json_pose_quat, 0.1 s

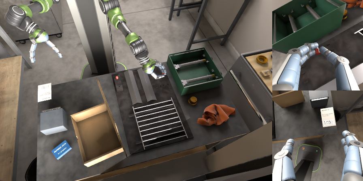R 373 -143 219, 48 13 -87, 26 -97 0, 126, tips 0 -75 146, 12 74 147, -12 74 147. L 348 523 79, -2 79 -62, 93 -21 -30, 5, tips 0 13 146, 12 -7 145, -12 -12 147. Base. Camera 1009 386 982, -50 -2 -86, -5 100 0
{"right": {"position": [0.373, -0.143, 0.219], "rotation": [0.033, -0.958, -0.125, -0.256], "gripper": 0.126, "thumb": [0.000, -0.075, 0.146], "index": [0.012, 0.074, 0.147], "middle": [-0.012, 0.074, 0.147]}, "left": {"position": [0.348, 0.523, 0.079], "rotation": [0.366, -0.740, -0.510, -0.241], "gripper": 0.005, "thumb": [0.000, 0.013, 0.146], "index": [0.012, -0.007, 0.145], "middle": [-0.012, -0.012, 0.147]}, "base": [0.000, 0.000, 0.000]}

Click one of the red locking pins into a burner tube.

{"left": {"position": [0.354, 0.512, 0.079], "rotation": [0.337, -0.755, -0.519, -0.218], "gripper": 0.000, "thumb": [0.000, 0.011, 0.145], "index": [0.012, -0.008, 0.146], "middle": [-0.012, -0.007, 0.145]}}
